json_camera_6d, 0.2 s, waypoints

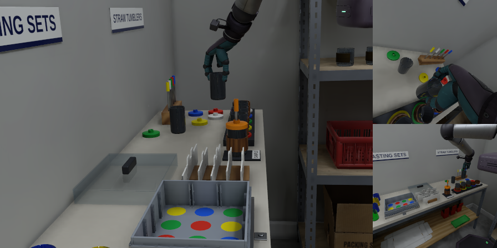R 102 -155 1410, 5 97 25, -64 -16 75, 45, tips 15 14 124, 24 75 125, 6 74 125, -10 42 56, -22 42 51. Base. Camera 385, -5 -97 -25
{"arm": {"position": [0.102, -0.155, 1.410], "rotation": [-0.769, 0.199, -0.608, -0.637, -0.160, 0.754], "gripper": 0.045, "thumb": [0.015, 0.014, 0.124], "index": [0.024, 0.075, 0.125], "middle": [0.006, 0.074, 0.125], "ring": [-0.010, 0.042, 0.056], "little": [-0.022, 0.042, 0.051]}, "base": [0.000, 0.000, 0.000]}

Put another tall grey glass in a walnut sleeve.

{"arm": {"position": [0.152, -0.177, 1.452], "rotation": [-0.769, 0.199, -0.607, -0.637, -0.160, 0.754], "gripper": 0.030, "thumb": [0.015, 0.033, 0.121], "index": [0.023, 0.065, 0.123], "middle": [0.006, 0.065, 0.122], "ring": [-0.010, 0.043, 0.056], "little": [-0.021, 0.042, 0.051]}, "base": [0.000, 0.000, 0.000]}
